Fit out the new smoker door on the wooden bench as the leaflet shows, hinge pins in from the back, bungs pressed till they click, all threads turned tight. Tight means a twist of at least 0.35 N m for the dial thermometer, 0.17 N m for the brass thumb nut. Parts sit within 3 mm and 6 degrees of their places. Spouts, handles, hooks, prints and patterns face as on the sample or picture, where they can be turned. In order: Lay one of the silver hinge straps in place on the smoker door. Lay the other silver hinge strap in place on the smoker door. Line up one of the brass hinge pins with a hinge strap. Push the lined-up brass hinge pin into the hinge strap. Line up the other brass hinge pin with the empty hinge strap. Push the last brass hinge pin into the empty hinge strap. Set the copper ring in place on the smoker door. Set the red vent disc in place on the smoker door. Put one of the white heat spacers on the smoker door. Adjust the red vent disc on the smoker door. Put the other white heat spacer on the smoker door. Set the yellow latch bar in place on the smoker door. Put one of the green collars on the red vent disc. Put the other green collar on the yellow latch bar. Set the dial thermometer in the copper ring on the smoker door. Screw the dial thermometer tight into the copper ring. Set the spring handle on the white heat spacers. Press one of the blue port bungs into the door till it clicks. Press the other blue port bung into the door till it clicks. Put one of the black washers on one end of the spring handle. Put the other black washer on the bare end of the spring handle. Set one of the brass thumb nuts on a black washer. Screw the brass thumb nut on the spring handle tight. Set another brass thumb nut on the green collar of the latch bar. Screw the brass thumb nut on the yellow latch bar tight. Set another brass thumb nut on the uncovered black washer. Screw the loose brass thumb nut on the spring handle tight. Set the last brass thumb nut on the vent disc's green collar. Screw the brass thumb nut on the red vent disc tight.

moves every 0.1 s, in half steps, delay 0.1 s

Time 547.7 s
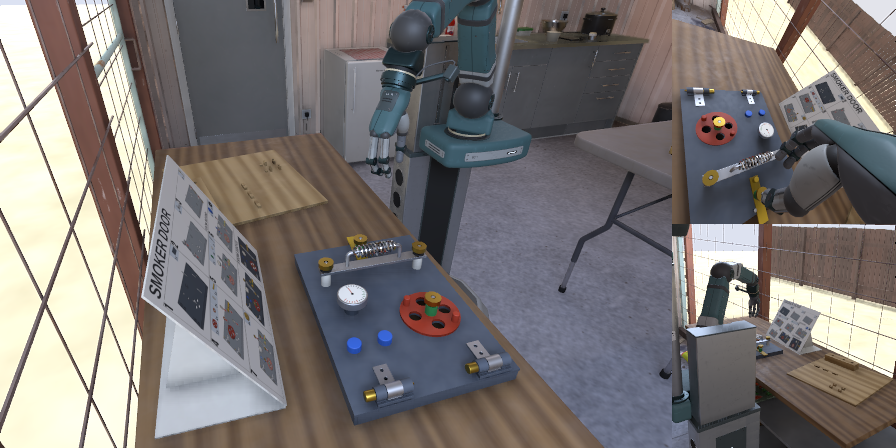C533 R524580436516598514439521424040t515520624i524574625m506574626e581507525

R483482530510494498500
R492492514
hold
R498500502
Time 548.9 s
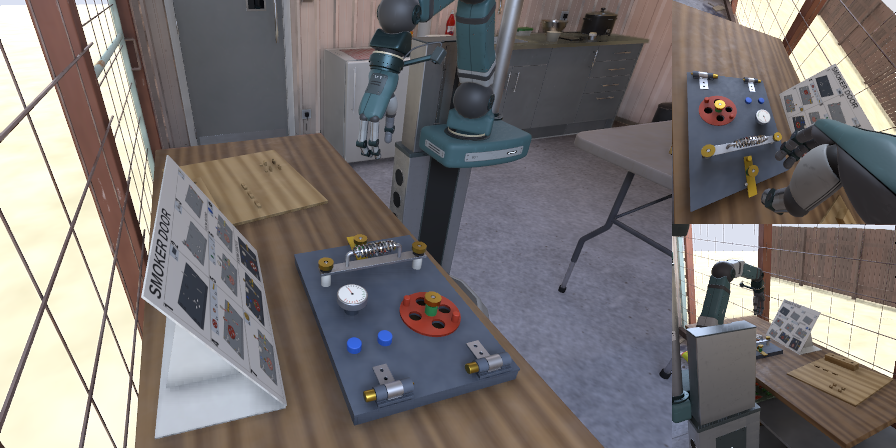C533 R522576442516597521441526423040t515520624i524574625m506574626e581507526

done
